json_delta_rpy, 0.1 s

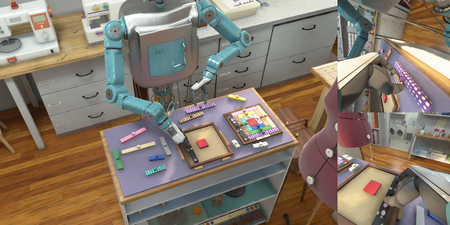R 547 -56 65, -7 55 -83, 100 2 -7, 22, tips 15 21 124, 15 73 126, 7 43 74. L 318 109 54, 54 -6 -84, 11 99 0, 23, tips 15 -21 125, 15 -73 125, 6 -44 75. Base. Camera 1480 -440 1293, -67 21 -71, 34 94 -3

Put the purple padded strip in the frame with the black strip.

{"right": {"position": {"x": 0.1, "y": -0.1, "z": -3.4}, "rotation": {"roll": -0.4, "pitch": -0.4, "yaw": 0.0}, "grip": 0.22, "thumb": {"thumb_x": -0.1, "thumb_y": 1.6, "thumb_z": 0.0}, "index": {"index_x": -0.2, "index_y": -1.4, "index_z": 0.1}}}
